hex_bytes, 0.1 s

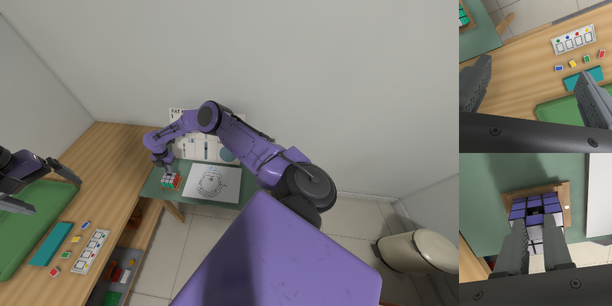R -315 684 416, -2 99 -10, 99 0 -14, 20. L -456 377 160, 0 100 0, -64 0 -77, 94. Base. Head -50 52. Camera 1530, 0 79 61, 100 0 0

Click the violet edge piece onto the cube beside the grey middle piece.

800800800800800800FF7800800800800800800000800800800800800
